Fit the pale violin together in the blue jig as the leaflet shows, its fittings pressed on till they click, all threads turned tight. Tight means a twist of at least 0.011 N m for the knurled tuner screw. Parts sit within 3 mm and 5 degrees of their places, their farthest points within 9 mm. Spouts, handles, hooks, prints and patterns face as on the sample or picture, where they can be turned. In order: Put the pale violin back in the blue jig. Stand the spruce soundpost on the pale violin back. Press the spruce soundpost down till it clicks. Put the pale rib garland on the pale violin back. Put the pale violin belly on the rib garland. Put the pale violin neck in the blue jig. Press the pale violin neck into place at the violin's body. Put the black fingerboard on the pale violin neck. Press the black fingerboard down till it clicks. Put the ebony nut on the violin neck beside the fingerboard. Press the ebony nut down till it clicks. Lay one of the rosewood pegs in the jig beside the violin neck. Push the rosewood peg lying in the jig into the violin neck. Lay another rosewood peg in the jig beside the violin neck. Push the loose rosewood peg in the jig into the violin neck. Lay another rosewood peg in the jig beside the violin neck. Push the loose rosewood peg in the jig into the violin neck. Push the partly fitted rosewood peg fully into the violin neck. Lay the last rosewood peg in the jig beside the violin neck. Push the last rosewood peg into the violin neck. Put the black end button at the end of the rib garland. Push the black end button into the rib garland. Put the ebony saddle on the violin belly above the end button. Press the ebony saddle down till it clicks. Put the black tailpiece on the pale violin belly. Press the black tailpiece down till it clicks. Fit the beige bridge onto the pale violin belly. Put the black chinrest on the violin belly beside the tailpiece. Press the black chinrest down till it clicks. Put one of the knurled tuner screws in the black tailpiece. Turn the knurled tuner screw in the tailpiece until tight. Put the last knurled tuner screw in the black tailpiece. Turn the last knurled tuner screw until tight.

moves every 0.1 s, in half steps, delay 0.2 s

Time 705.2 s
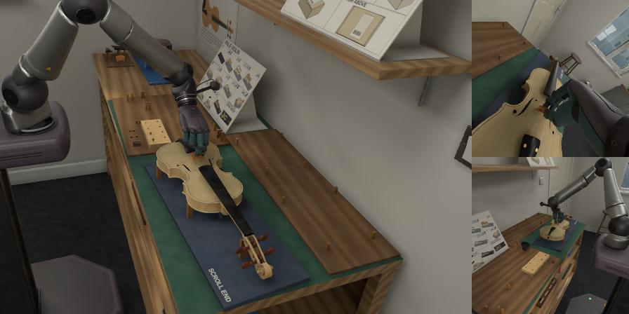C531 R483660513503600491544490411000t515539625i523551625m506552625r490543556l478542551e416555495

hold
hold
hold
hold
R498502499t501514495i499494498m500493497
R498504499t502520491i498491496m500491495
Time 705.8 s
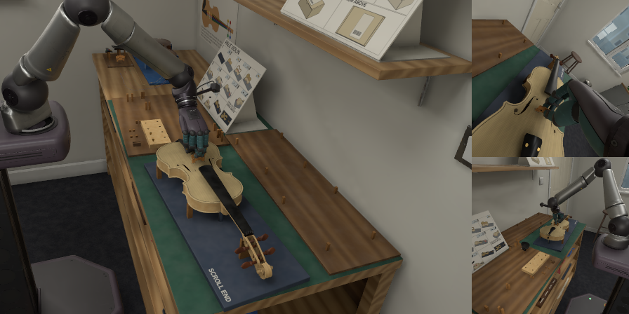C531 R483661513503600491544491411000t515539625i523551625m506552625r490543556l478542551e417556495

R498508499i498490496
R498508499m499490495
hold
hold
hold
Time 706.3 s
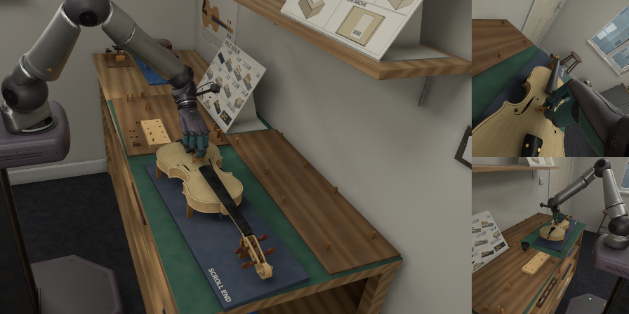C531 R483661513503600491544491411000t515540624i525551625m507552625r490543556l478542551e417556495

R497510500
R497512500
R497516500
R497516500
R496516502t503519492i496490496
hold
